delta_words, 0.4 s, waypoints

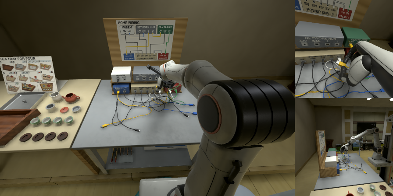R 86 521 677, -28 95 16, 50 0 87, 1, tips 24 50 154, 26 82 157, 9 64 89, -14 61 79, -31 59 72. Base. Head -2 42. Camera 651, 0 67 74, 100 0 0

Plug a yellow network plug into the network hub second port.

R left 4 away 16 cw 17 close 1t501507497i501494497m500500501r500500500l501500500 B500500500
